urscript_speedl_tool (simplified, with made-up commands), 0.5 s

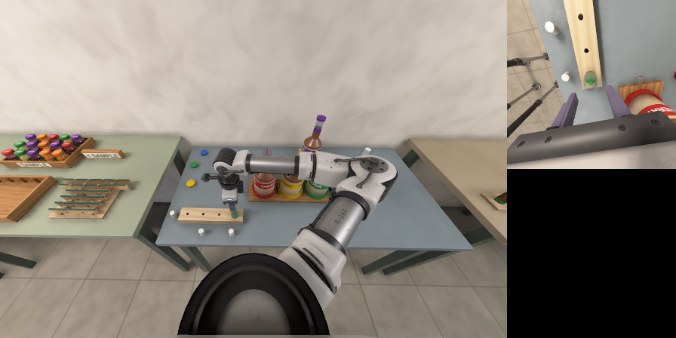R -81 581 351, 0 100 0, -5 0 100, 52. Base. Head 0 48. Camera 1463, 0 74 67, 100 0 0

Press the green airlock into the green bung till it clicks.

speedl(in_tool([0.004, -0.004, 0.034, 0.00, 0.00, 0.00]), a=5)
rq_move(134)
set_base([0.000, 0.000, 0.000])
set_head([0.00, 0.00])
